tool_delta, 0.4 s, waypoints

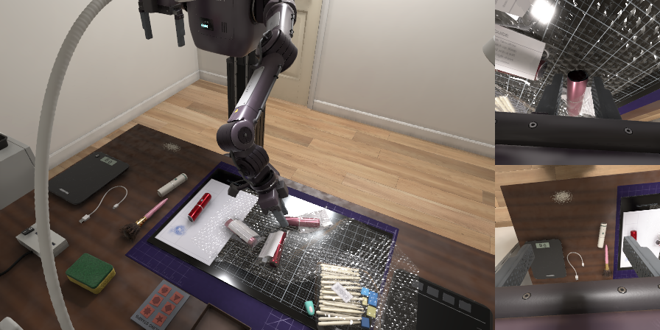R -235 300 939, 0 100 0, 87 0 -50, 110. L 110 676 598, 44 89 -9, 9 6 99, 35. Camera 716, 1 63 77, 100 -1 0

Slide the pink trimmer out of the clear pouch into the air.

R500500500 L467503479497510465526
